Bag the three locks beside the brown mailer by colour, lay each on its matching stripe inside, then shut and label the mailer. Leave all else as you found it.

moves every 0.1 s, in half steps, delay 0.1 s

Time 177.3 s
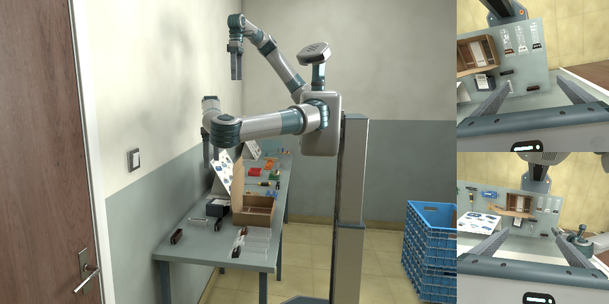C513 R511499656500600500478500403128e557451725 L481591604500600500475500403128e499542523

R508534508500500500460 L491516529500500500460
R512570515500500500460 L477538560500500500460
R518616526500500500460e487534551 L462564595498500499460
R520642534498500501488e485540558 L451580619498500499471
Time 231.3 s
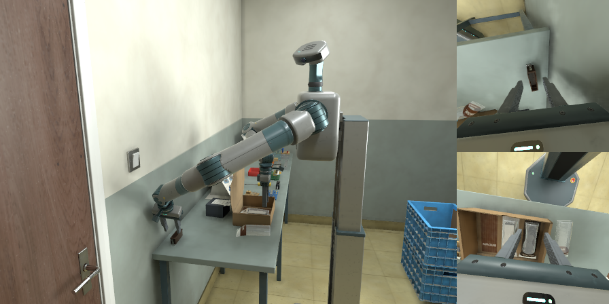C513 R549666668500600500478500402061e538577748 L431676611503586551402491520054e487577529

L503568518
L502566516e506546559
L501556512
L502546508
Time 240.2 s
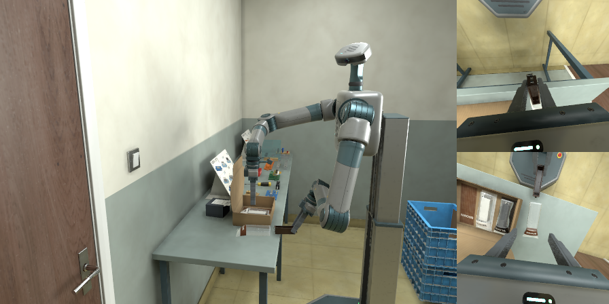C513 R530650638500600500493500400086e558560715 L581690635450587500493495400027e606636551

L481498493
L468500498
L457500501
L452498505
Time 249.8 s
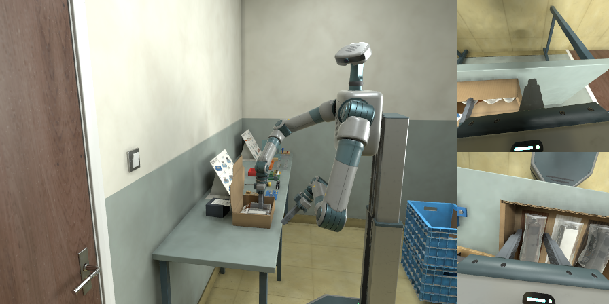C513 R549693713500600500478500403060e589575768 L568679635436576505493500400000e602633548

R504416499 L493484504497508497540
R506388500500498500500e500432531 L478460510492524494540
R507374502500486500484e501418535 L458428520484542488529
R506368509500470500500e501410533 L440402525479558483500
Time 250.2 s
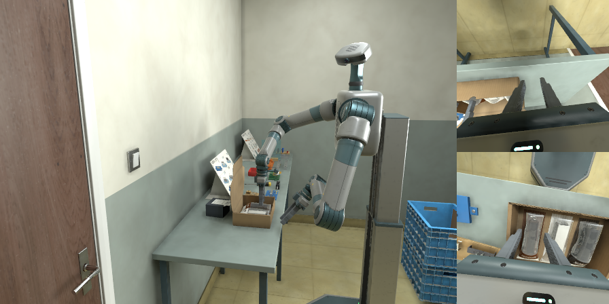C513 R549680713500600500478500402060e590569772 L566676636438578507486498401044e599632548

R508370514502452499500 L429386530474566480500
R506376521502438499500 L427380530471572479500
R508382523502428499500 L430376532471572479500e348396519
R507386525499424498500 L432376531471574479500e351382522
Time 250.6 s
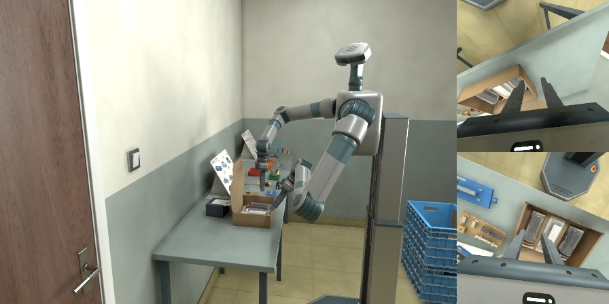C513 R550659716499600500505500400044e591554778 L555659641451586516450487414044e578622549

R507388525499422498500 L429376530473574478500
R505390528499422498500 L429380528473572478500
R500394529502422499500 L428386526473572478500
R489398534502422499500e524430518 L429394528473570478500
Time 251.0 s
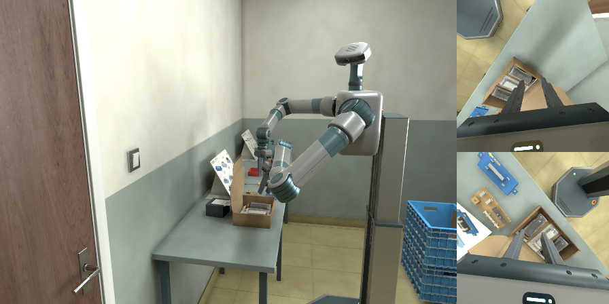C513 R551641720500600500548500412044e595541783 L543639646469593518419483444044e555602553

R474404540502422499500e518436512 L427406528473572478500
R459412548500420500500e515446508 L423418529473572478500e419366551
R442422555500422500500 L417430531473572478500e429370559
R430432563500424500500 L413440530474570480500
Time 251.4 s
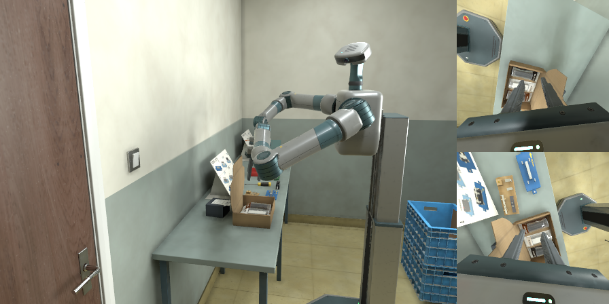C513 R546626727500600500581500441044e600530786 L530625651487598512402489484044e540582560

R417450560500434500500 L408454529476562482500
R410476551502450499500 L402476529482548486500
R409500537502468499500 L405500524490530492500
R418516524 L412516520
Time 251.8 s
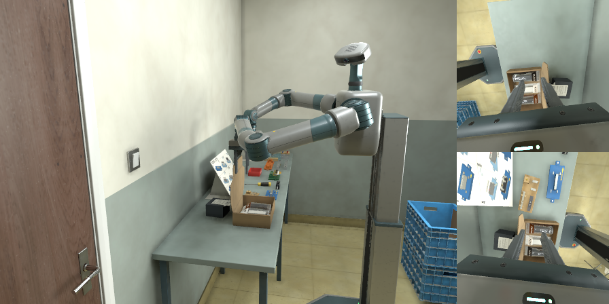C513 R532618737500600499596499473044e599526786 L514618656500600501402500519044e532566572

R437518513e458516468 L434520510
R464510506e473506478 L462514504
hold
hold
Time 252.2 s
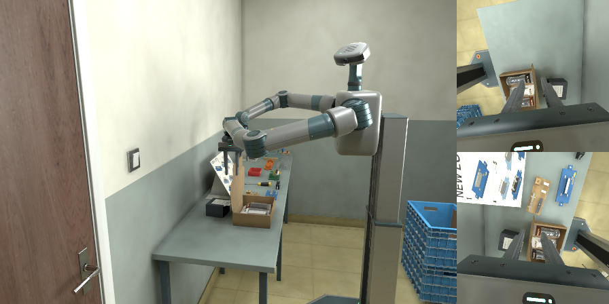C513 R522621740501600500597499478044e593529781 L503621659501600500403501522044e531564578

R503498497501500502500
hold
hold
hold
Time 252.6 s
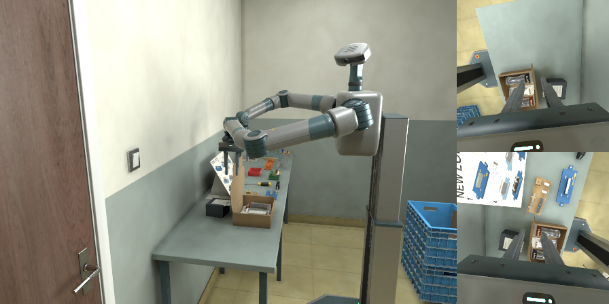C513 R522621740500600500597500478044e593528781 L504621659500600500403500522044e531564578

R501498496 L501500496
R500498494
hold
L501498496
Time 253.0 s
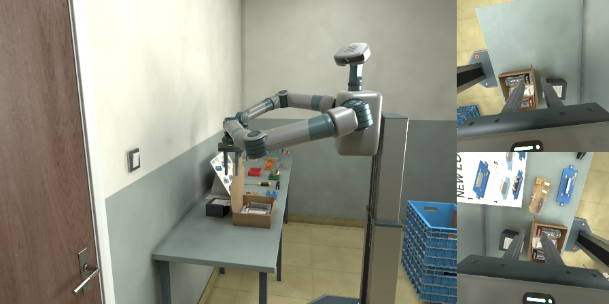C513 R522621740500600500597500478044e593528781 L503621659500600500402500522044e531564578

hold
hold
hold
R503520497 L505520496
R503544497 L507544494
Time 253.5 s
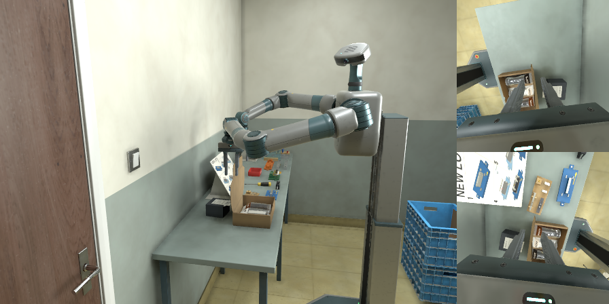C513 R522622739500600500597500478044e592528780 L503621659500600500403500522044e531564578

R503566497 L507566494
R503572497 L503572495
R503568497 L501570498
R502558499 L502560499
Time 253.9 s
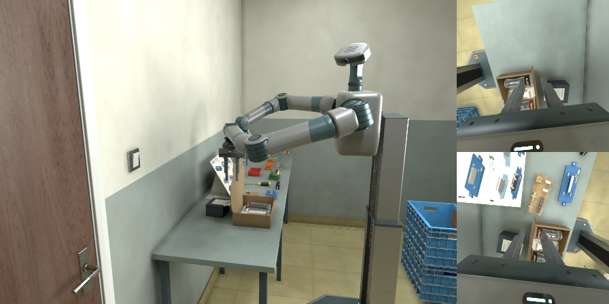C513 R522630739500600500597499478044e591534780 L504630658500600500402500522044e532569578

R502538499 L504540499
R503518497501500502460 L504518499500500500460
R503504497501500502460 L503504497500500500460
R503498497500500500461 L501498498500500500473
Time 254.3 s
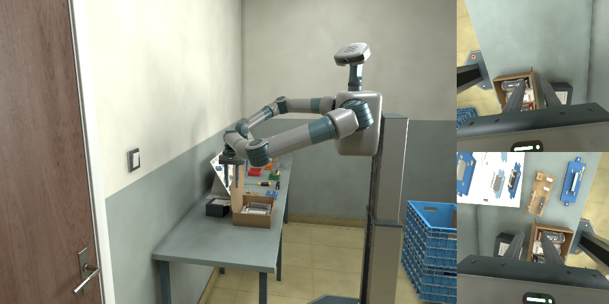C513 R522638739500600500597500478039e590538779 L504638658500600500403500522027e534573578

hold
L501498498
hold
R503498497500502500500e495494495 L503498497500496500500
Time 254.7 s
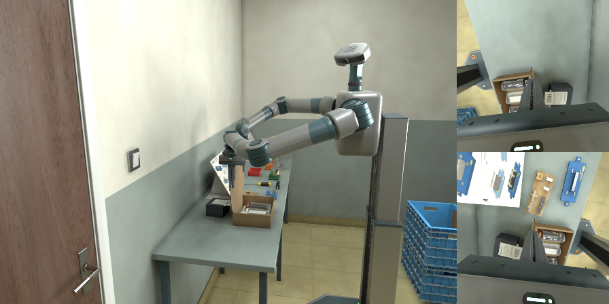C513 R522639739500600500597500478002e590538779 L504638658500600500403500522002e534573578

R509498495501518502500 L510498497501480502500e501500502
R515498494501538502500 L515498496501460502500
R520498490499556504500 L522498496501444504500
R524498487499566504500 L526498497503434503500
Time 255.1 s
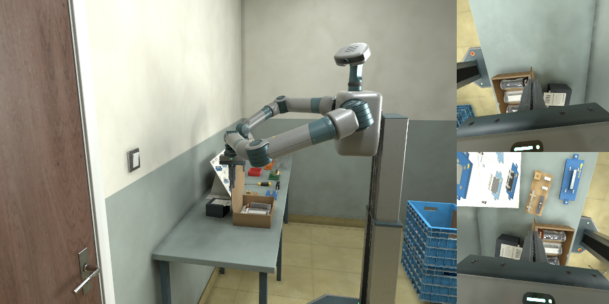C513 R523639739499600500595501470002e591537779 L504638658499600500401499513002e534573577

R525498487500572506500 L529500498504430505500
R527500484498572507500 L529500500504428505500
R526500482498572507500 L530500502505428505500
R526500481496572507500 L530500504505428505500
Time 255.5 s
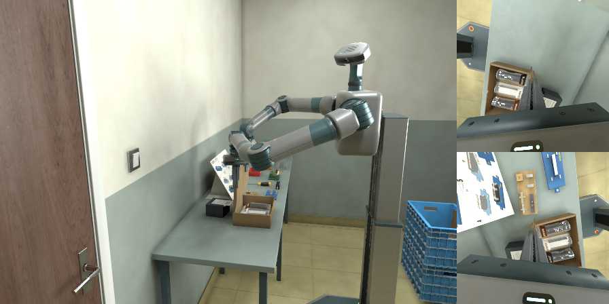C513 R526639738496600501577504436002e593537782 L508638658496600501403496476002e535577576

R523500479496572507500e505504505 L530502504508428506500
R523502477494572510500 L529502507508428506500
R524502475495572512500 L531504508510428508500
R526504474493570514500 L533504508511430509500
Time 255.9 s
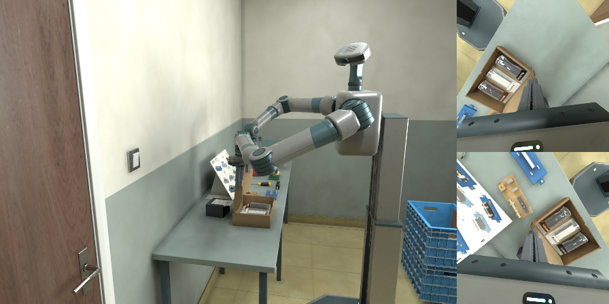C513 R530639735491600502545506411002e596537784 L513639659491600502421494439002e538583575

R528506474493570519500 L536506509514430513500
R530510473491568521500 L539508508517432516500e527544499
R536514472491564527500 L544514509520436521500
R542520472491560534500 L547518506522440527500
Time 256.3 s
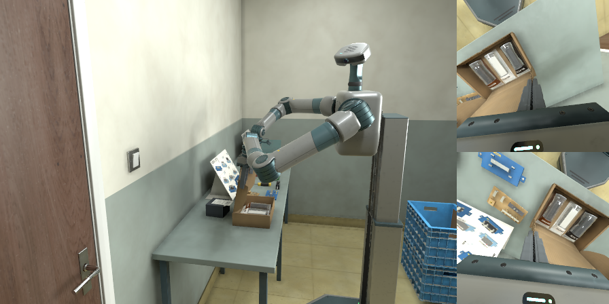C513 R534640731482598504506505400002e599540786 L518640660482598504452495413002e542590575

R552530471491552544500 L556528501525448537500
R559538472493542552500 L564538497527458545500
R562548475498526554500e549602512 L564546493524474549500
R563554479503514555500e548612501 L564552491520486552500
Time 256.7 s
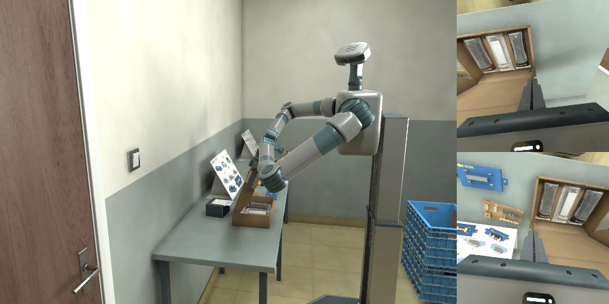C513 R541644727461592509475499403002e606551789 L526644661461592509481501402002e549601572

R559560482509504556500e548620493 L559558488515496556500
R556564485513498555500e552626484 L556562487511502557500
R556570487517496555500e551632474 L555566487508504558500
R555576487520494557500e550634462 L554572485505506563500e570558489
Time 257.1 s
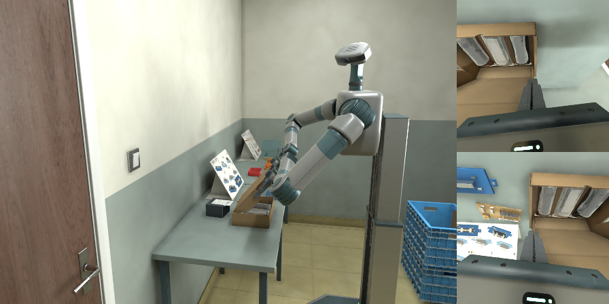C513 R550653725434573516471494405002e614570789 L535653659434574515486507401002e561613567

R553580488522494558500e542632449 L550576486505506563500e568556498
R547578489523494554500e536622442 L544572488502506560500e564550507
R537564492518496545500e525598446 L533560491501506549500e553542512
R525542493 L521536494500504531500e534526511
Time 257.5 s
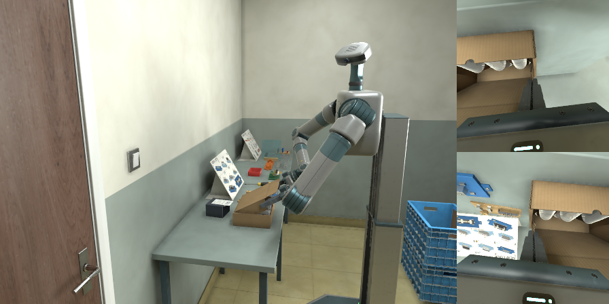C513 R557666723413545520476496403002e622592782 L543666657413546519480504402002e572622566

R513520494507498511520 L510514497500502516520
L504502499
hold
hold
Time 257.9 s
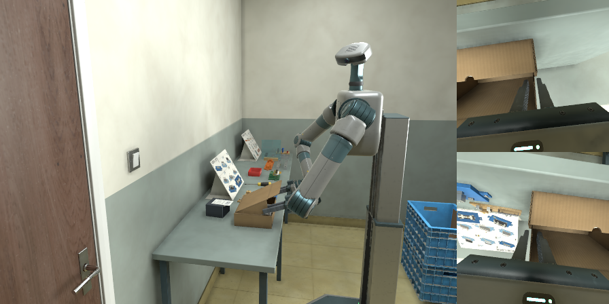C513 R560671723408533521477498403022e624599777 L546671657408533521478501402022e576626567

R510494497e511502503 L509494495499500498500
R531482492499500498500e536506511 L531482492499500496500
R556468487499500496500 L556468487500500494500e532516481
R578458483498500494500 L578458483500500494500e562532469
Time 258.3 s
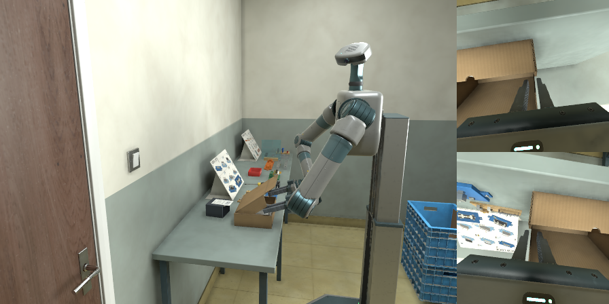C513 R561670722408534521478498403022e626599778 L547670656408534521478501402022e577626567

R586452481498500494500e561504519 L585454479498500494500e583540463
R578456483e564508516 L577456479499500496500e584538467
R562464485499500496500 L562464483e572530476
L536478488e546518485
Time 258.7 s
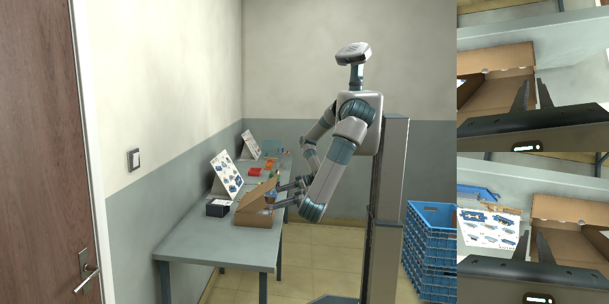C513 R574664720410538520477498403022e635600781 L559663654410538521478501402022e588631562

R515490494 L517490493500500500500
hold
R501498498
hold
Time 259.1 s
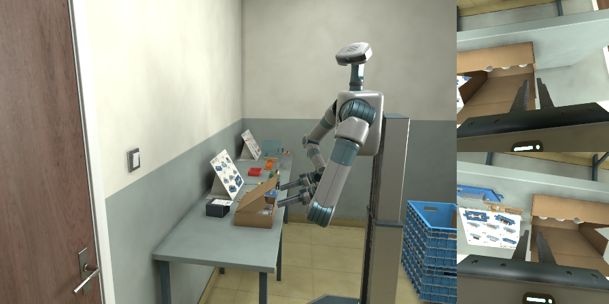C513 R578661719410539520477498403022e639600782 L564661652410538521478501402022e593633560

hold
hold
L502498499
R504498499 L502498499
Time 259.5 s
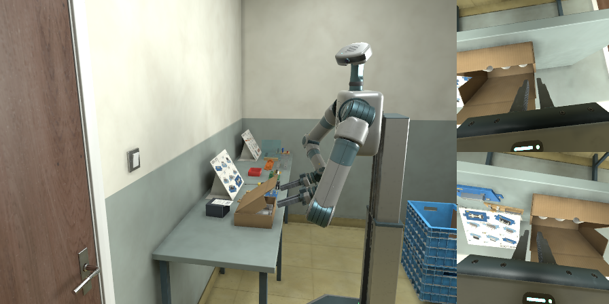C513 R579661719410538520477498403022e639600782 L564661652410538521478501402022e594633560

hold
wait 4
R501498498
hold
hold
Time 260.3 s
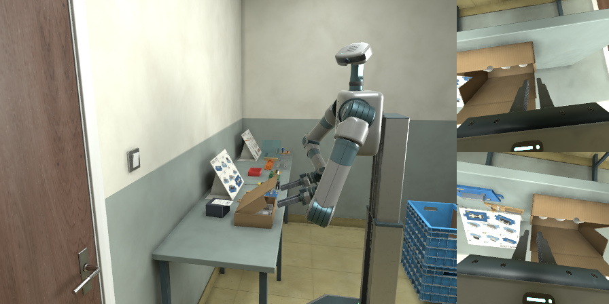C513 R579661719410538520477498403022e639600782 L564661652410538521478501402022e594634560

hold
hold
hold
hold
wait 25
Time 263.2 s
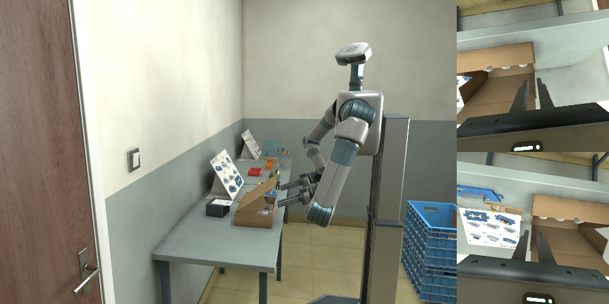C513 R579661719410538520477498403022e639600782 L564661652410538521478501402022e594634560

hold
hold
hold
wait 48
R490498532497500482500 L486492479493506481478e499490465
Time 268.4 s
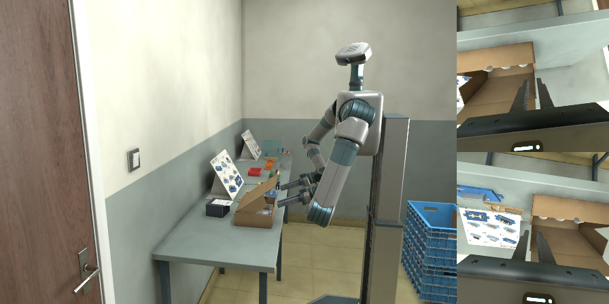C513 R579661719410538520477498403022e639600782 L564661652410538521478501402022e594634560

R478498564494500464500 L469484461486512462500e478472435
R467496598492500446500 L456476444480518448500e460454415
R463496608487498437540 L453474440478522444500e457450416
R458494605487500435540 L456472444481524445500e464454427
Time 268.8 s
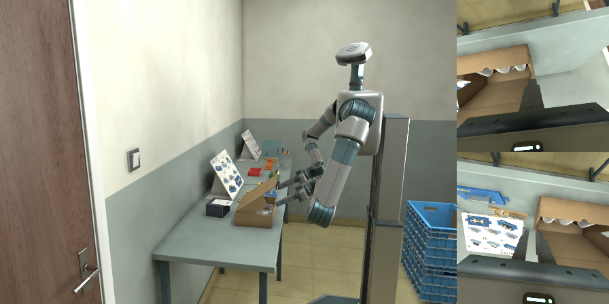C513 R576661727417552519477499403022e639589790 L560659648418553522474499404000e591630552

R454494591485500438540 L463472448482522449500e455454442
R450494576486500440540 L468470453482522451500e438444457
R440496562487500444540 L477470461482524455500e425436467
R426496549487500445524 L485470469482528457500
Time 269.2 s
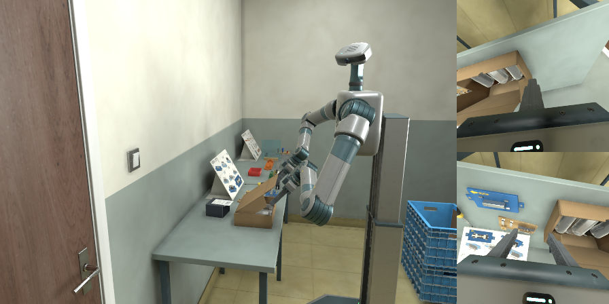C513 R568661744440579514478500403096e640565800 L553655639441577523461498408000e584622541

R415498540487500445500 L494468477485532459500
R407498532488500447500 L503464487486538462500
R399498525488502447500e379472458 L512462499489542466500
R393498517490502449500e375502445 L523458508489548468500
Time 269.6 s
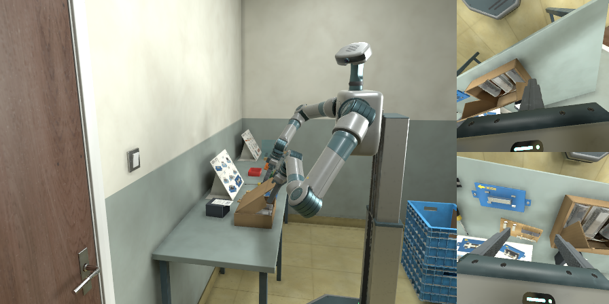C513 R555662752467594508478500402120e627552799 L550650635465591523445500416000e571611538

R379500498489500453500e364526425 L534454518489556468500
R366504472491500459500e349534402 L540448524489564466500
R361510438493500473500e347534386 L545444529488568464500
R366516410e355534378 L546442531490570463500
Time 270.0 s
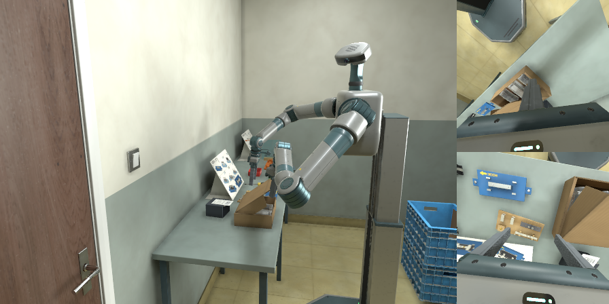C513 R535662754494600502478500403120e605554789 L555643637489596524423507436000e561602540

R393522380499500496500 L549444534490572463500e429448573
R424530359 L551448542490572463500e424438585
R453538343 L553458558490572463500e424432608
R469546341 L554470578490570463500e429434633
